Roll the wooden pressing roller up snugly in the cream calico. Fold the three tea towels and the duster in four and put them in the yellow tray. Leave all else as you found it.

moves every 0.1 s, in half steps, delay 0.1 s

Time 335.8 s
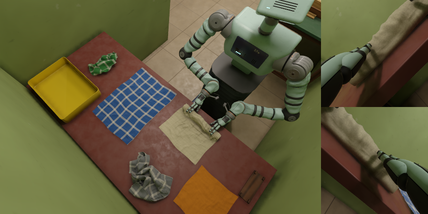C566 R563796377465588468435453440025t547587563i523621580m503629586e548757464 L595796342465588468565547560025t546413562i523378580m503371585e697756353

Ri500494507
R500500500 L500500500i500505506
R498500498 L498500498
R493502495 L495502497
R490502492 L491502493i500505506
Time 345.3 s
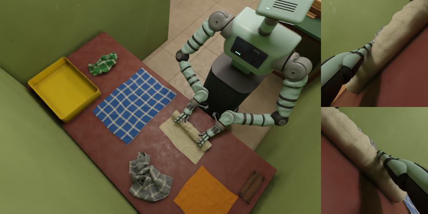C566 R543795359466589468435453440025t547587562i523621581m503629586e541751454 L575795324466589468565546560025t547413562i523379582m503371585e679756346

R500500502 L500498502t500501500
L500500502t500501500
R502500502 Lt501501500
R502502500 Lt499500500
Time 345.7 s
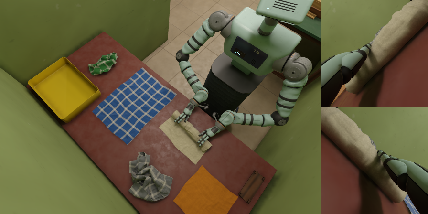C566 R543795359466588468435453440025t547587562i523621581m503629586e542751454 L575795324466589468565546560025t546413562i523379582m503371585e679756346

R500502500 L500500500
Lt499499501
L500500502t500500501
Rt500499502 L500500502502500500500
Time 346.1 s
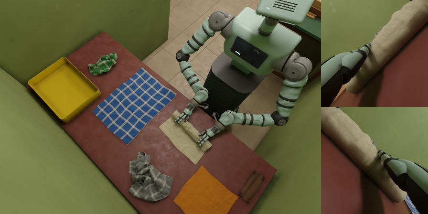C566 R543796359466588468435453440024t546588561i523621581m503629586e542752454 L575795324466589468565547560024t546412562i523379582m503371585e679756346

R500500502 Lt501501501
L502500500500500500500t500501502
Rt501498502 Lt502501502
L500500500t500501502
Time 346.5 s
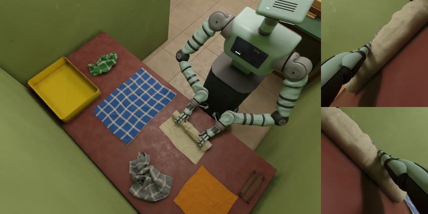C566 R543796359466588468435453440024t546588562i523621581m503629586e542752454 L576796325466589469565546561024t546412562i523379582m503371585e679756346

Lt501501502
Rt501499502
Rt500499503 Lt502502502
Lt501501502
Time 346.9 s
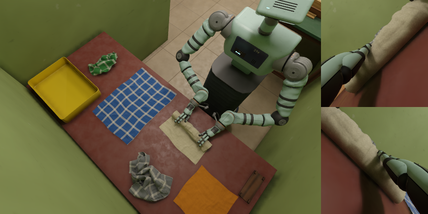C566 R543796359466588468435453440025t546588562i523621581m503629586e542752454 L575796325465588469565547560024t546412562i523379582m503371585e679756346

R496502499t501498503 L498500498
R491502495t500499502 L493500495
R486502490t502498503 L488500490t502502502
R483502487t501498503 L485502486t501502502
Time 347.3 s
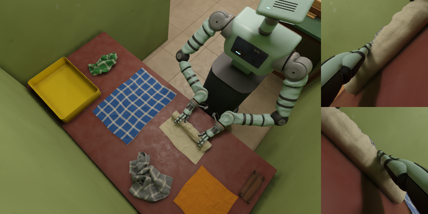C566 R542796358466588467435453441025t547588562i523621581m503629586e542751453 L574795324465588469564547561024t546412562i523379582m503371585e679756346

R481504485t501498503 L483502485
R481504485 L483502483
R481504485t502497503 L483502483
R479504485t503497503 L483502483t501502503
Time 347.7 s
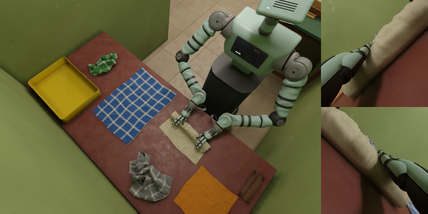C566 R539796355466588467435453441024t546588562i523621581m503629586e541750451 L571795320465588469564547561024t546412562i523379582m503371585e675755345

R481502485t502497503 L483500483
R481504485 L483502483
R481506483 L481504483
R481504483t502497503 L481504483t501502502
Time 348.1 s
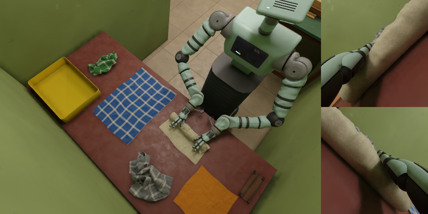C566 R534795351466588467435453441025t546588562i523621581m503629586e540748448 L567795317465588469564547561025t547413563i523379582m503371585e671754343

R481504485 L483504483
R481504485t503497503 L483504483t502502502
R483504485 L483502483
R483504485 L481502483
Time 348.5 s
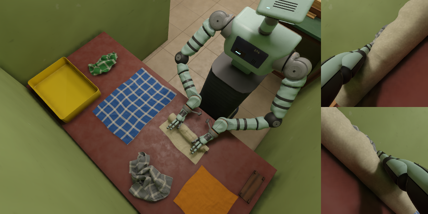C566 R530795348467588467434453441026t547586563i523621581m503629586e539747445 L563795313465589469564546561025t546413563i523379582m503371585e667753342

R483502483 L483502485t501501501
R483502485 L483502485
R483502485t501499500 L483502483t501500500
R481502483t501500500 L483502483t501500499
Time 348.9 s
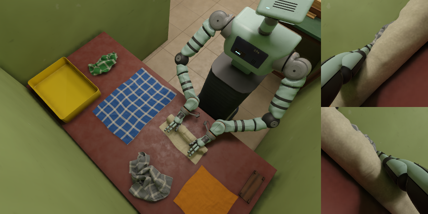C566 R527795344467589468434454440027t548585565i523621581m503629586e539745442 L559795309466589469565546561026t547414564i523379582m503371585e662751341

R481504485t500501499 L481502483
R483504485 L483502483t499499499
R481502485 L483502485
R479502485t499501499 L483502485
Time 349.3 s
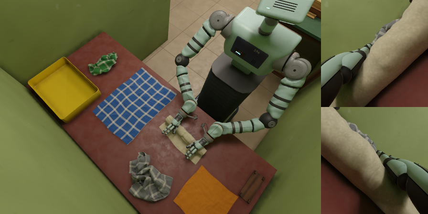C566 R523795340467589468434454440026t548586563i523621581m503629586e539743438 L555795306466589469565546561025t547413563i523379582m503371585e658750340

R481502485t499501499 L483502485
R481502485t498501499 L483500485t499500500
R481502487 L483500483
R481502487 L483500483
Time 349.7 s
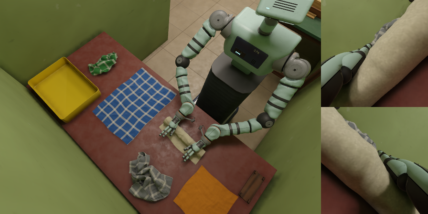C566 R519795337467589468434454440025t546587562i523621581m503629586e540741435 L551795302466589469565546561025t547413563i523379582m503371585e653748340

R481502485 L483500485
R483502485 L483500485t500500499
R483502485 L483500485
R481502485 L483500485t499499500
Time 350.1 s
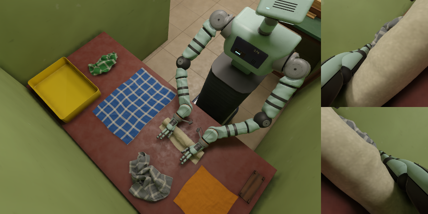C566 R515795333467589468434454440025t546587562i523621581m503629586e540739431 L547795298466589469565546561025t546413562i523379582m503371585e648745340

R481502487 L483500485t497499500
R483500487t501499500 L483498485
R483500487 L485498486
R486500490t500499500 L488498490t498500500
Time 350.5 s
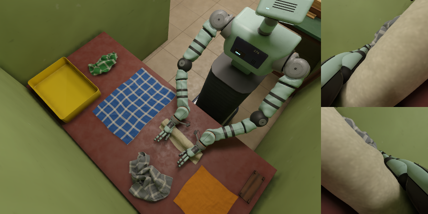C566 R510796329467589469434454440025t546587562i523621581m503629586e543737425 L543796294466589469565546561024t543412562i523379582m503371585e640742341

R491500493t497501500 L493496493t497499500
R498498498t496502500 L498496498
hold
Rt495501501
